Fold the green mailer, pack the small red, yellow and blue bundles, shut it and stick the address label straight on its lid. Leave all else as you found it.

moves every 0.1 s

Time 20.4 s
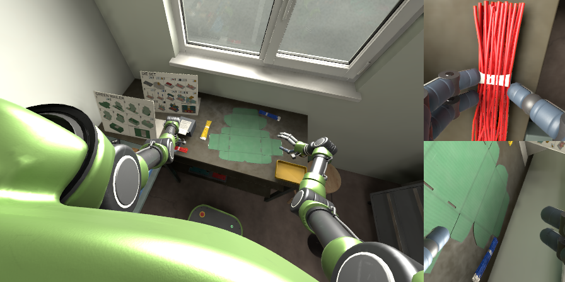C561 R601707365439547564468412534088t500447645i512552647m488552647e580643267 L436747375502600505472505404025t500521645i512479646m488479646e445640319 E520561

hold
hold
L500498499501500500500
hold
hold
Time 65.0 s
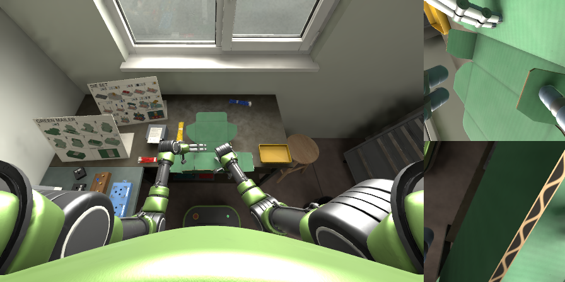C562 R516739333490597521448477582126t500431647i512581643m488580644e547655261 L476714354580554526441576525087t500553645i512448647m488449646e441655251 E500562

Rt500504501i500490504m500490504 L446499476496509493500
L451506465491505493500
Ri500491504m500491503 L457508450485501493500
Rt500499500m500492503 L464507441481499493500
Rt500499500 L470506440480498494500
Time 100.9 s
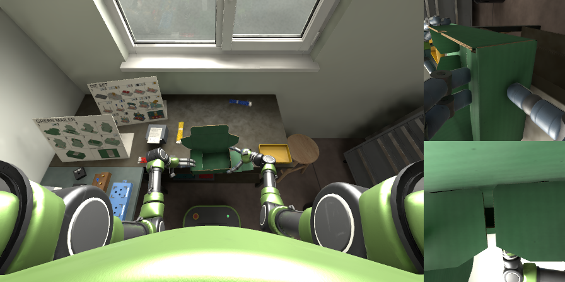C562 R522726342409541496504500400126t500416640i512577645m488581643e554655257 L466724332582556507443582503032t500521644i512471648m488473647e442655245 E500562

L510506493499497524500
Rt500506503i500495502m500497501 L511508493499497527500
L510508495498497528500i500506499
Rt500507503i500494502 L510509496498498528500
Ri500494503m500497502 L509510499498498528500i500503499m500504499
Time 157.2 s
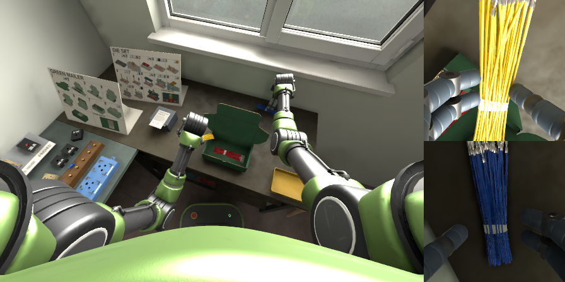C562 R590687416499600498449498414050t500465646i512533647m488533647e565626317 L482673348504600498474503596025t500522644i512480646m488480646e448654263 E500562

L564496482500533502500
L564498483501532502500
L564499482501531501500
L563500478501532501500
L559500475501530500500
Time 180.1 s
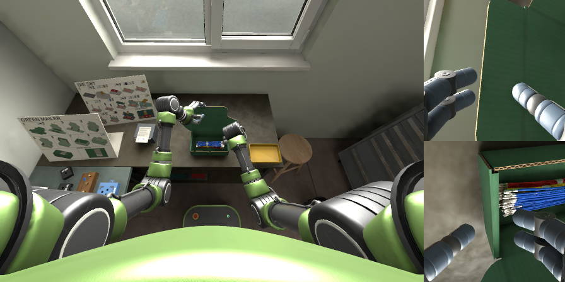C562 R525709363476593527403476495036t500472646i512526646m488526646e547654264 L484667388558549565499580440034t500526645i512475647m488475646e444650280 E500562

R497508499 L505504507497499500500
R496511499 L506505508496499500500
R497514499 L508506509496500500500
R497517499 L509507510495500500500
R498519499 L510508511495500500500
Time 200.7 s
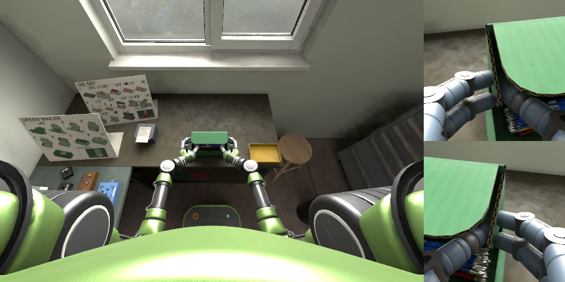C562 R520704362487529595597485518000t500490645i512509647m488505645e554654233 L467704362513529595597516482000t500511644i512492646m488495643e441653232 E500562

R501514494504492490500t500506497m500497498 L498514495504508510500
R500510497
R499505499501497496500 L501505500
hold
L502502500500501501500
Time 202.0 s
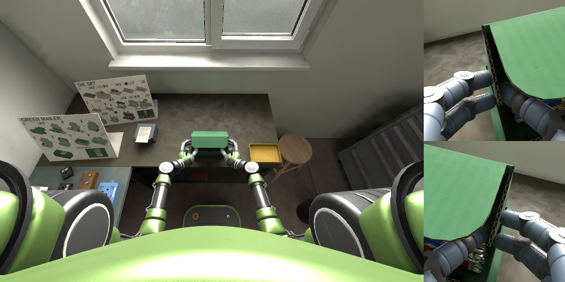C562 R521707360483526595594475524007t500486645i512514647m488506644e554654233 L466707360516526595594525477001t500511645i512491646m488495643e442654232 E500562

Rt500488500i500511499m500514501
Rt500482500i500520498m500523502 Li500512495
Rt500478500i500528497m500521502
Ri500518499m500521501
Ri500508501
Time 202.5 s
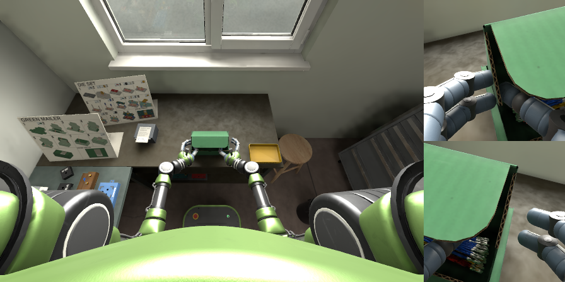C562 R520707360482526595594475524056t500463646i512540645m488533647e554654233 L467707360517526595594525477000t500511645i512492646m488495643e442654232 E500562

Ri500500501m500508500
R501500500i500498501
R503499500
R505498499
R505498490
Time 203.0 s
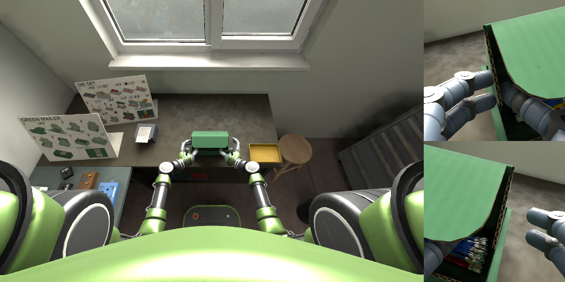C562 R521707361482526595594475524060t500461645i512538647m488538646e553654233 L467707360517526595594525477001t500511645i512492646m488495643e442654232 E500562

R504499479
R502500468
R501499463
R500497462503497498500
R500493466506492494500
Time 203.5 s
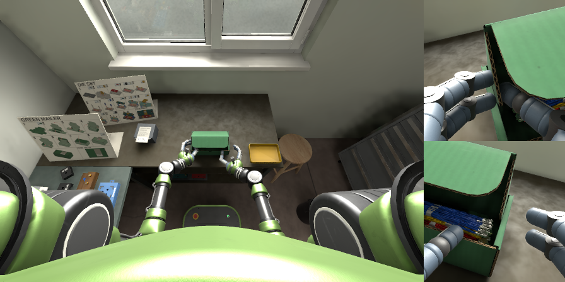C562 R522707348482526595593474525060t500461645i512538647m488538646e554651222 L467707361517526595594525477001t500511645i512492646m488495643e442654233 E500562

R499486477513483486500
R498480488520475478500
R496477495525469473500
R495476498527467472500
R493477499527466471500
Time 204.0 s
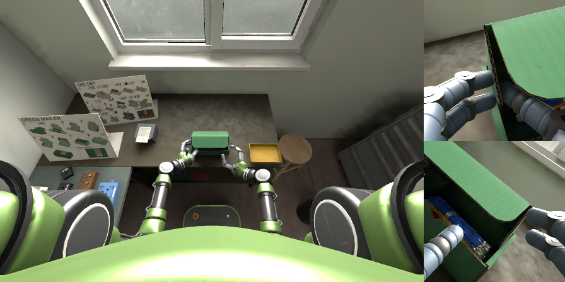C562 R520699342454509588567439542060t500461645i512538647m488538646e549651221 L467707361517526595594525477001t500512645i512492645m488495643e442654233 E500562

R492477501527466471500
R491478502527466471500
R490479504527466472500
R489480505526466472500
R488481506526466471500
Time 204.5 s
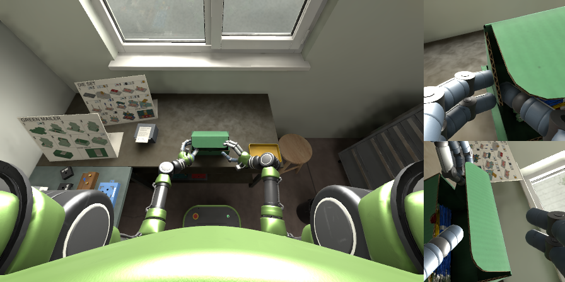C562 R515688343416509554507404527060t500461645i512538647m488538646e549654232 L467707361517526595594525477001t500512645i512492645m488495643e442654233 E500562

R487482508526466471500
R487484509526466471500
R486486511525466471500
R486487512525466471500
R486488513524466471500
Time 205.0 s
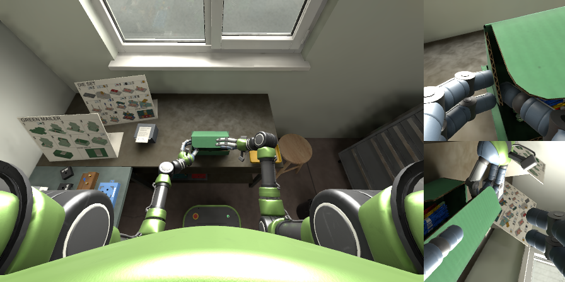C562 R508683346408536515462410480060t500461645i512538647m488538646e552655247 L467707360517526595594525477001t500512645i512492645m488495643e442654232 E500562

R486490514524466471500
R486492514523467471500
R485495514523467470500
R485497515522468470500
R485499515522468470500
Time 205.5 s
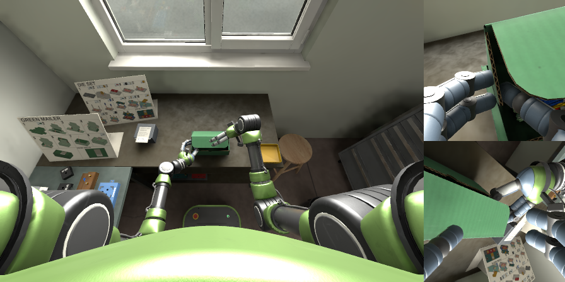C562 R503681352431572492451446431060t500461645i512538647m488538646e550654262 L467707360517526595594525477001t500512645i512492645m488495643e442654232 E500562

R486502514521468470500
R486505513520468469500
R486508512520469469500
R485511510519469469500
R485515508519469468500
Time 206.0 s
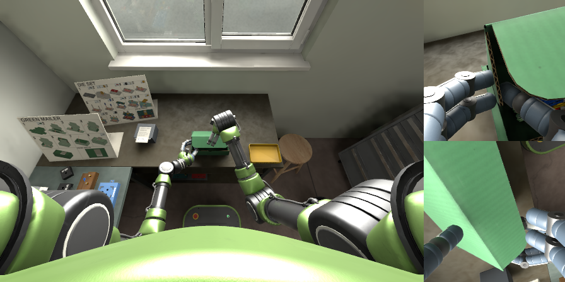C562 R498685358476597495477489403060t500461645i512538647m488538646e544653269 L467707360517526595594525477001t500512645i512492645m488495643e442654232 E500562

R486517505518471470500
R491512502513479479500
R496506501
hold
hold
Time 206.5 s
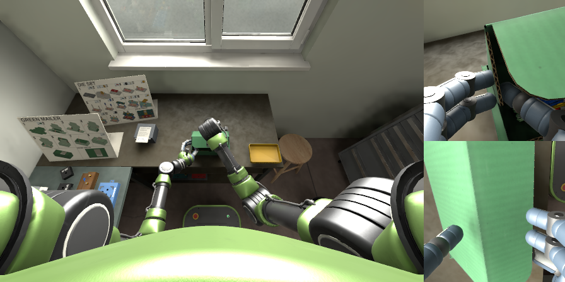C562 R495689360500600506499506400060t500461645i512538647m488538646e541653268 L467707360517526595594525477001t500512645i512493645m488495643e442654232 E500562

R500500499
hold
R501503499
R502508499
R503513499
R503516499
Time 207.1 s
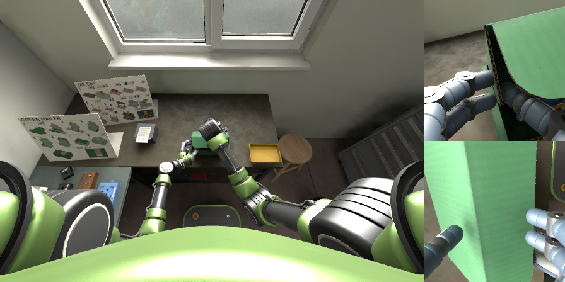C562 R496691359500600506499506400060t500461645i512538647m488538646e541653267 L467707360517526595594525477001t500512645i512493645m488495643e442654232 E500562

R503514499
hold
hold
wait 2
Lt500497499i500505498
Rt500501500 Lt500499500i500501500
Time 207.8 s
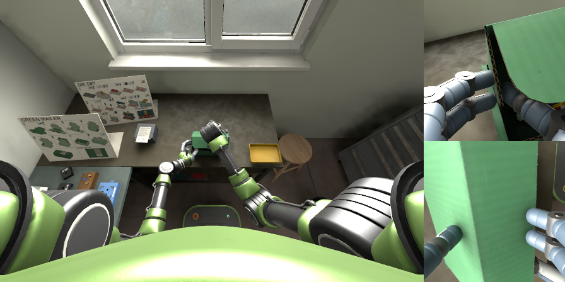C562 R496695359499600506499506400061t500460645i512538647m488538646e542653266 L467707360517526595594525476002t500513645i512492646m488495643e442654232 E500562

Lt500501500i500498500m500498500
Lt500503500i500497500m500497500
Lt500504500i500496500m500495501
Lt500509500i500490501m500490502
Lt500511500i500486501m500485502
Lm500486502
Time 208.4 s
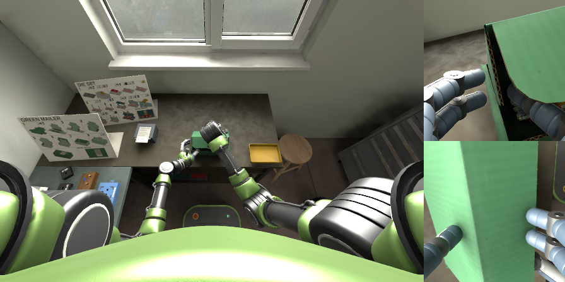C562 R496695359499600506499506400061t500461645i512538647m488538646e542653266 L467708360517526595594525476024t500523645i512480646m488483645e442654232 E500562

Lm500490501
hold
Li500498500m500497501
hold
Rt500501500 L500499500
L499499500
L499499494
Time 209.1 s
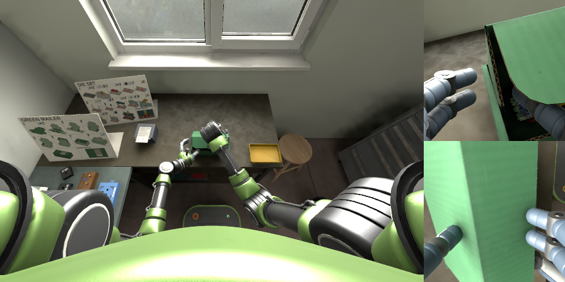C562 R496695359499600506499506400060t500461645i512538647m488538646e542653266 L467707360517526595594525476034t500526645i512475647m488475647e442654233 E500562

L499499484
R500501499502500500500 L500499472
R500502498507500500500 L500499464
R500505497513501500500 L500500463501502502500
R501508497519501499500i500499500 L500500467503504504500
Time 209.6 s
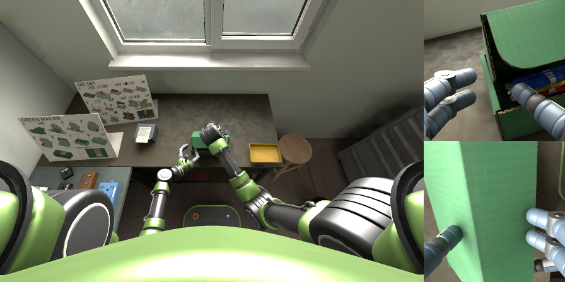C562 R496696359500599512499512401060t500461645i512538647m488538646e543654263 L466707350517527595594526476034t500526645i512475647m488475647e443651223 E500562

R501509497522500499500 L499500479508512511500
R501511498521500500500t500501501 L495500495514522520500
R500512499517500500500 L489498506519530528500
R500513502513500500500 L483495510520535531500
R500513503509499500500 L477493508519536533500
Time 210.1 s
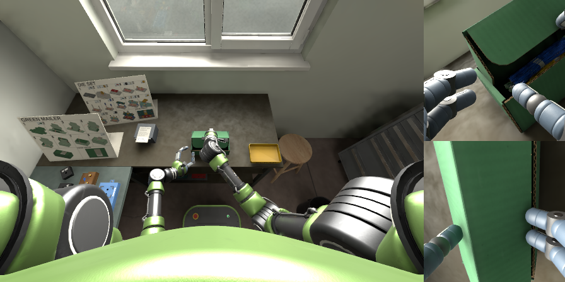C562 R496700360501592539498539408060t500461646i512538647m488538646e549655254 L464706347541516590570558458034t500526645i512475647m488475647e447652228 E500562

R500512504i500501500 L473489506519537533500
R500512504501500500500t500501499 L470487504518537533500
R500511504497500500500 L470485503518537533500
R500510505493500500500 L470485503517536534500
R500509505489500501500m500500501 L472484503516536534500
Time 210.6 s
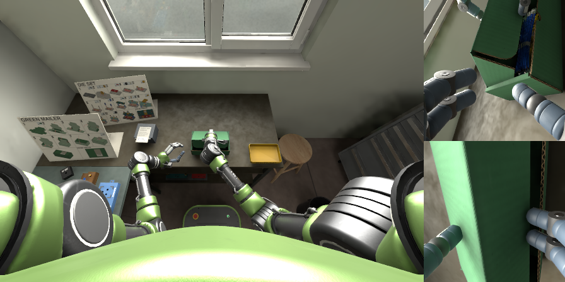C562 R496705362501592539499539408061t500461645i512539646m488538646e548655255 L452702348575523561507590457034t500526645i512475647m488475647e445655245 E500562

R500508504485500501500 L473484503515536534500
R501508504483500500500i500499500 L475484503513537533500
R501507501482500500500 L476484503511536533500
R501506496483500500500t500505500i500496500m500495499 L477484504510535533500
R500505492484500500500t500506500i500495500m500494499 L480485504508532531500
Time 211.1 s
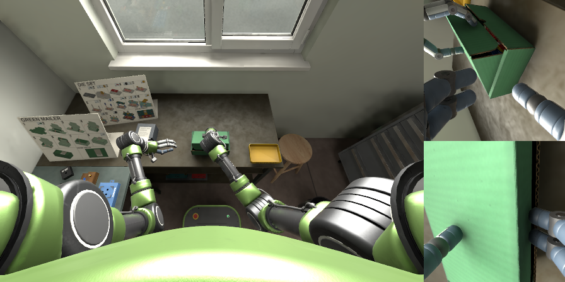C562 R496708362500598518498518402062t500461645i512540647m488540647e544654263 L441696349580555525446584489034t500526645i512475647m488475647e439655257 E500562

R501506489485500500500 L483487503506527527500
R501505488486500500500m500498500 L488489502504518519500
R501506485486500501500t500508499i500496499m500496499 L493493500502510511500
R501506484486500500500t500507500i500497500m500497500
R501507483486500500500t500505500i500498500m500498500
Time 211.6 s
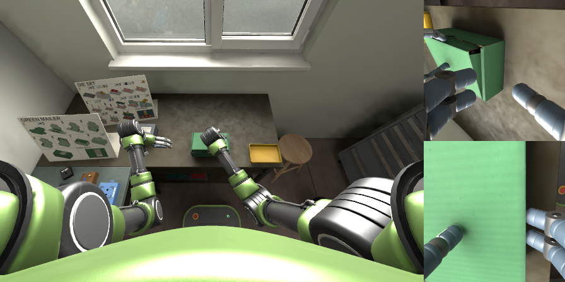C562 R496709357500600498499498400057t500462645i512536647m488536646e542653267 L435692349567574509426566510034t500526645i512475647m488475647e438655261 E500562

R501508486489500500500t500502500i500500499m500501500
R501508491493500500500t500497500i500504500m500503500 L501500500
R501506495m500503500
Rt500497500
Rt500498501i500501500
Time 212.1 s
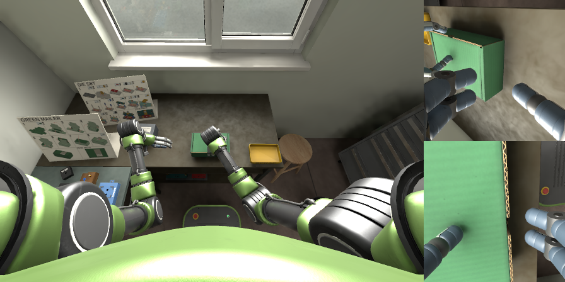C562 R496712353500599489499489401060t500461645i512538647m488537646e541653268 L436693349567574509426566510034t500526645i512475647m488475647e438655261 E500562

R501502499
hold
Rt500500501
hold
hold
R501492499t500508500i500492500m500492500 L484507500504487495500t500496500i500505500m500505500
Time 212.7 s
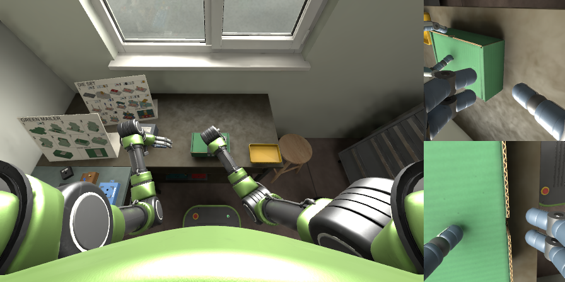C562 R496712354500599489499489401060t500461646i512538646m488537646e541653268 L436693349567574509426566510034t500526645i512475647m488475647e438655261 E500562

R501483499499500501500t500512500i500488500m500488500 L467515501508474490500
R503474502499501503500t500512499i500488500m500488500 L454520501510464486500t500498500i500501500m500501500
R508470507499504507500t500513499i500488500m500488500 L452521501511461484500t500497499i500503499m500503499
R519470518499510516500 L453521502510460484500t500498500i500501500m500501500
R530471529499515526500t500504499i500498499m500498499 L456521503510459484500t500497499i500503499m500503499
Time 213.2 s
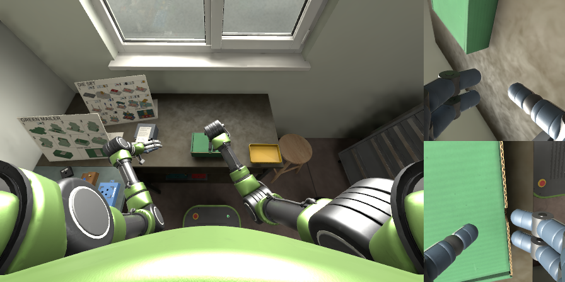C562 R499702356491599488495487401028t500477645i512523647m488522647e543653269 L419700351566556550441580487025t500522645i512479646m488480646e440655254 E500562

R539471536500519533500t500502500i500497500m500497500 L457520503509459484500t500495499i500505499m500505499
R541472538502520535500i500499500m500499500 L459520503509459484500t500492497i500507498m500508498
R538474534504519532500t500504499i500496499m500496499 L460519503509459484500t500500501i500500501m500500501
R532477529505517528500t500501500i500499500m500499500 L461519502509459484500t500504502i500497501m500496501
R521484519504512518500t500503499i500498499m500498499 L461518503509459484500
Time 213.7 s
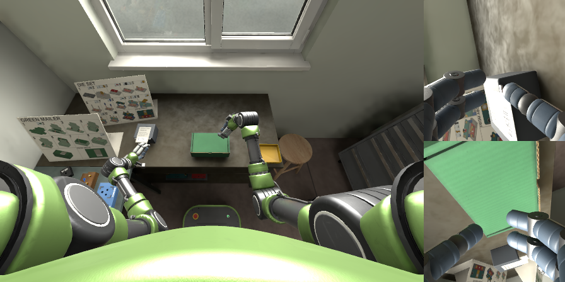C562 R513691371445583499475482405022t500481645i512520646m488519646e550653270 L399708354533534588476593473018t500518645i512482646m488483646e443655249 E500562

Rt500501501i500499501m500498501 L464517503508462485500
Rt500501500m500499500 L474512502506473490500
Rt500504499i500497499m500497499 L487506500503486495500
Rt500500501i500499500m500499500
Rt500503499i500497499m500498499
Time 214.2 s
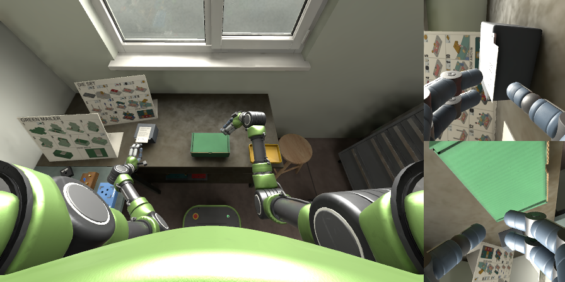C562 R515689374439579504471482406017t500483644i512518646m488517646e551653270 L389713355504524597499597476023t500521646i512480646m488480647e444655247 E500562

Rt500499501i500499501m500500501
R501499499t500502499i500499500m500499500
Rt500498501i500501501m500502501
Rm500501501 L500500500
L499502505
L499503510500499500500
L499504514
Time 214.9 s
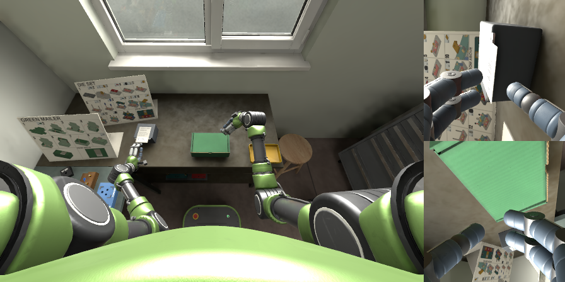C562 R515689374439579504471482406019t500482645i512518647m488518647e551653270 L388714357504524597499597476023t500521646i512480646m488480647e443655248 E500562

Ri500499500 L499504515
L500502516
L500500516
L501500516
L501499516
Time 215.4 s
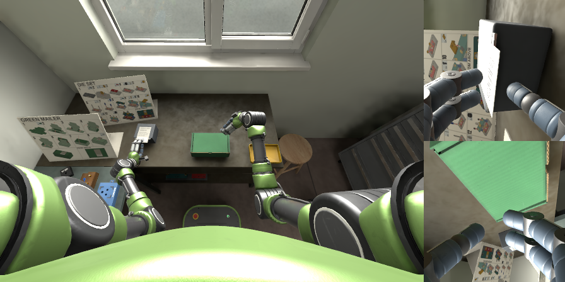C562 R515689374439579504471482406018t500482645i512517647m488518647e551653270 L388715364503524597499597476023t500521646i512480646m488480647e440655253 E500562

L501499511
hold
hold
hold
L500499499t500495500i500504500m500504500
Lm500505500
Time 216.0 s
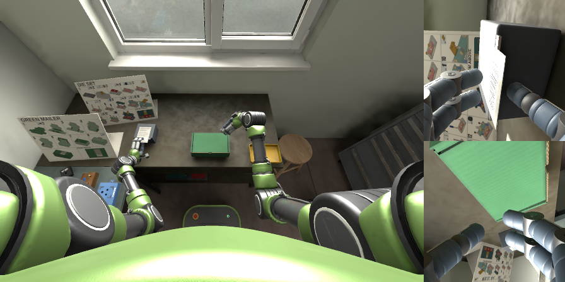C562 R515689374439579504471482406018t500482645i512517647m488518647e551653270 L388715367503524597499597476022t500520646i512481646m488480647e438655254 E500562

Lt500495500i500504500
Lt500495500i500504500m500505500
Lt500495500i500504500m500505500
Lt500495500i500504500m500505500
Lt500494500i500505500m500505500
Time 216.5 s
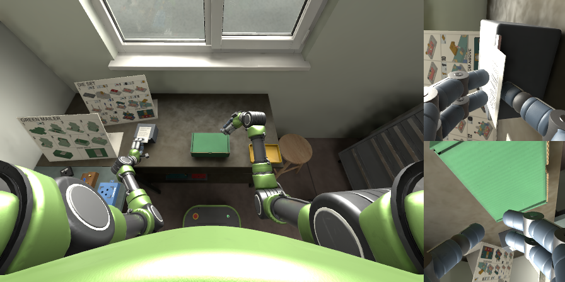C562 R515689374439579504471482406018t500482645i512517647m488518647e551653270 L388715367503524597499597476007t500512646i512487646m488488647e438655254 E500562

Lt500495500i500505500m500505500
Lt500495500i500505500m500505500
Li500505500m500505500
Lt500499500i500505500m500501500
Lt500490495i500506497m500507496
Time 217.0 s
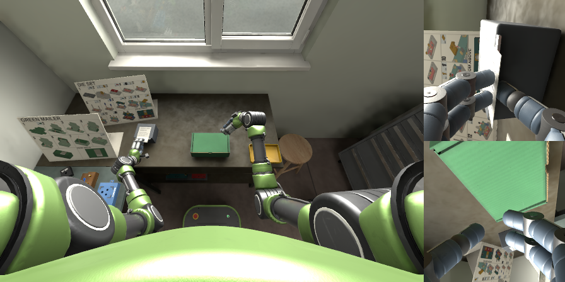C562 R515689374439579504471482406018t500482645i512517647m488518647e551653270 L388715367503524597499597476000t500508646i512493647m488492647e438655254 E500562

Lt500480489i500513493m500514493
Lt500474483i500518489m500520489
Lt500476485
Li500519490
Lm500520490
hold
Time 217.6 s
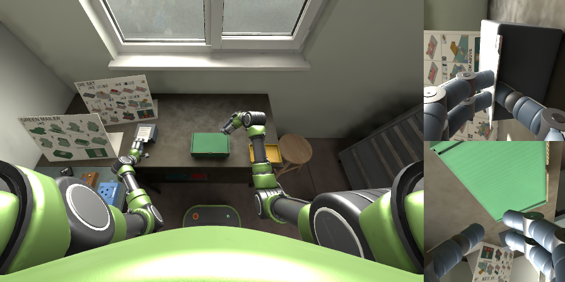C562 R515689374439579504471482406018t500482645i512517647m488518647e551653270 L388715367503524597499597476000t500505644i512493646m488493646e438655254 E500562

hold
hold
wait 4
L500495498
L500491498
L500487497
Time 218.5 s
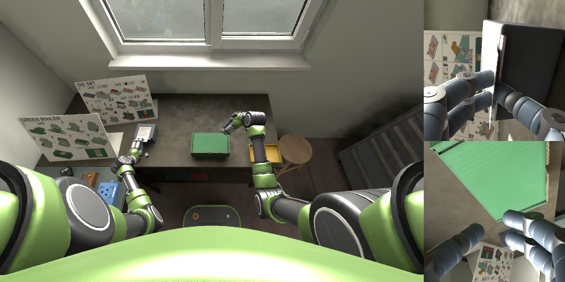C562 R515689374439579504471482406018t500482645i512517647m488518647e551653269 L388713367503524597500597476000t500505644i512493646m488493646e438655254 E500562

L500483495
L500476491
L500471488
L500468485
L503468485
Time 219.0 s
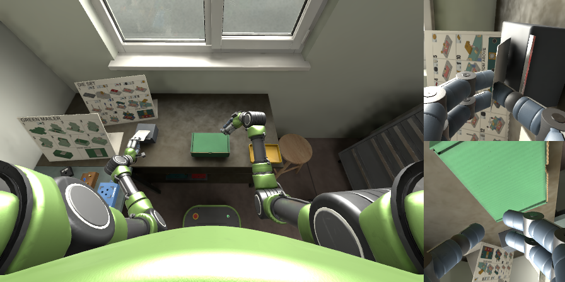C562 R515689374439579504471482406018t500482645i512517647m488518647e551653270 L388703363503525597499597475000t500505644i512493646m488493646e442655250 E500562

L517474490499500500500
L534481497498501500500
L552490503497501500500
L562494505497500500500
L569496505
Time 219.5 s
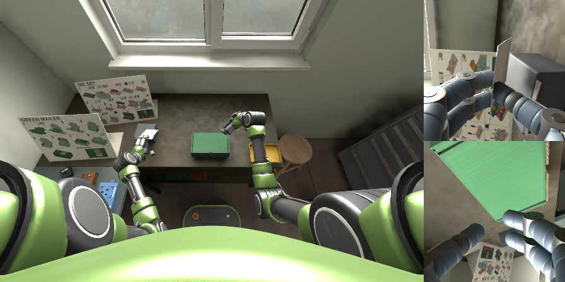C562 R515689374439579504471482406018t500482645i512517647m488518647e551653270 L403697363503528596499596472000t500505644i512493646m488493646e447655241 E500562

L572496503499499501500
L575496500501499501500
L577495498502499500500
L579495495503500500500
L580494494504500499500
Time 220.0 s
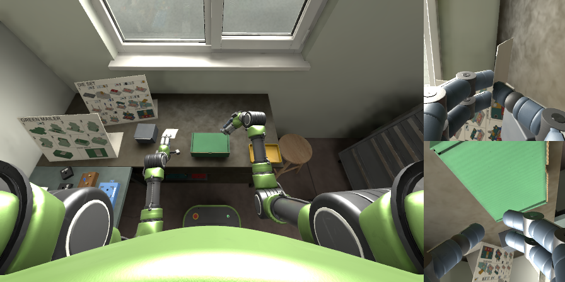C562 R515689374439579504471482406018t500482645i512517647m488518647e551653270 L439695363501527596499596473000t500505644i512493646m488493646e444653229 E500562

L580494494505500499500t500478487m500520489
L580495494506500499500
L580496494506500499500
L580496495507501499500
L580496495507501499500
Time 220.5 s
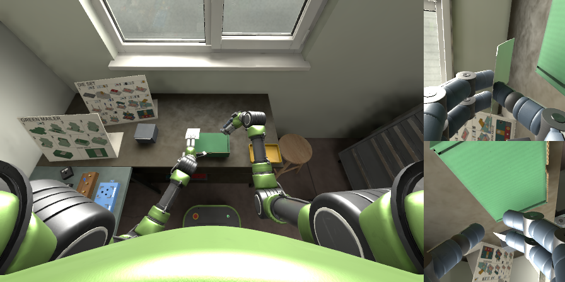C562 R515689374439579504471482406018t500482645i512517647m488518647e551653270 L473693361500519598500598481000t500505644i512493646m488493646e433653232 E500562

L579496496507501499500
L573496495506501499500
L563495495506501500500
L541496496
hold
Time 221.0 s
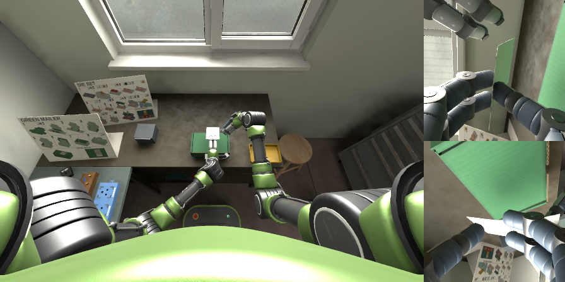C562 R515689374439579504471482406018t500482645i512517647m488518647e550653270 L499691359501510599500599490000t500505644i512493646m488493646e437655246 E500562

L505499499
hold
hold
hold
hold
R496505499 L499507498
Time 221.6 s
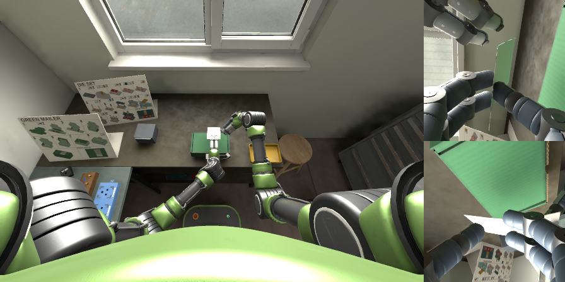C562 R515689374439579504471482406018t500482645i512517647m488518647e551653270 L500691359501510599500599490000t500505644i512493646m488493646e438655246 E500562

R492510499 L499514497
R489514499 L498520496
R488514499 L498521496
R488514499 L499519496499501500500i500520489
R489514499 L499517496497501500500
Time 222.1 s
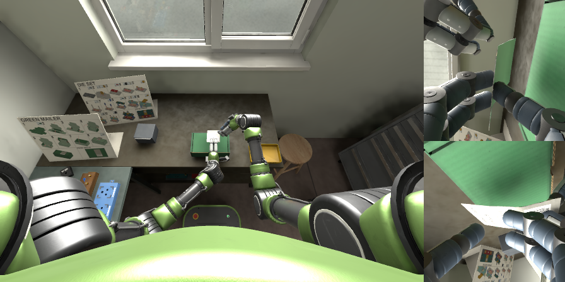C562 R512693374439579504472482406018t500482645i512517647m488518647e550653270 L499698358501510599500599490000t500505644i512493646m488493646e438655247 E500562

R489514499 L500514496496500500500
R489514500 L500513497495500500500
R489514500 L500512497493500500500
R489514500 L500511496491500500500
R489514499 L500510495489500500500
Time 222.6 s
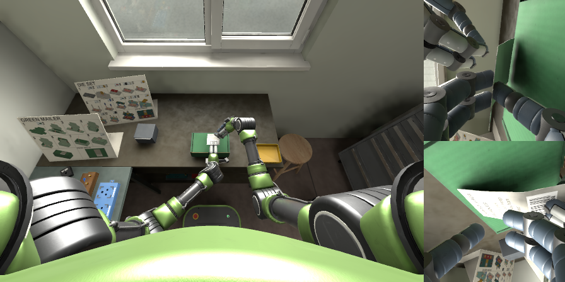C562 R506700374439579504471482406018t500482645i512517647m488518647e549653270 L499705357502519598499598481000t500505644i512493646m488493646e439655247 E500562

R489514499 L500509495487500500500
R489514499 L500508496486500500500
R489514499 L500506497486500500500
R490514499 L500505497487500500500
R491513499 L500505497489500500500
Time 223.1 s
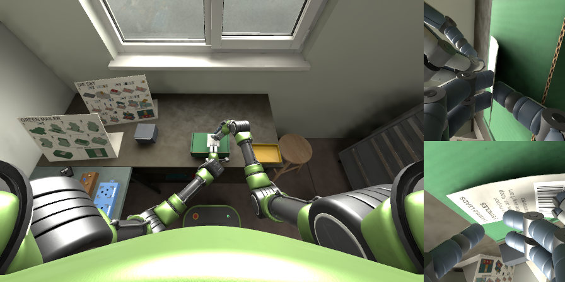C562 R502707374439579504472482406018t500482645i512517647m488518647e548653271 L500709355501538592499592462000t500505644i512493646m488493646e441655249 E500562

R495512499 L499503498493500500500
R497511499 Lt500479488
R499511499 L500499499
R499510499
R500508499
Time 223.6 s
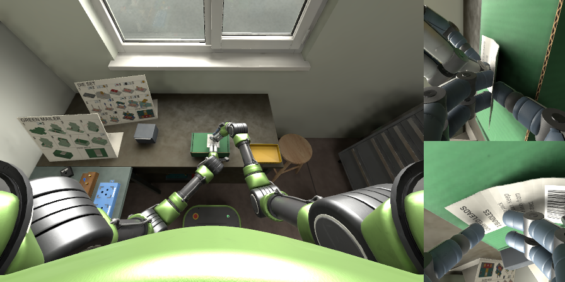C562 R500711375438579504471482406018t500482645i512517646m488518647e547652272 L499710355501544590499590456000t500505644i512493646m488493646e441655250 E500562

R500507498500500500500i500501500
hold
Ri500500501
hold
hold
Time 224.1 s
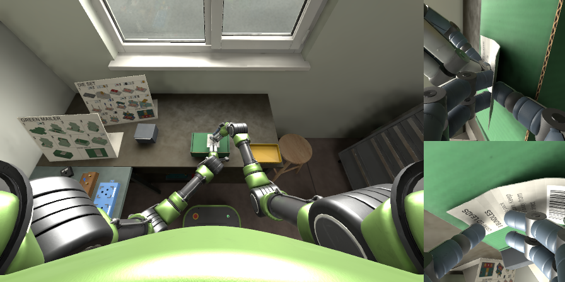C562 R500712375438578504471482406018t500483645i512518646m488518647e547652273 L499710355501544590499590456000t500505644i512493646m488493646e442655250 E500562

Lt500489494i500510495m500511495
Ri500499502 Lt500499500i500501500m500501500
Lt500502500i500499500m500499500
Rt500498501 Lt500502500i500497500m500497500
Lt500503499i500496499m500496499
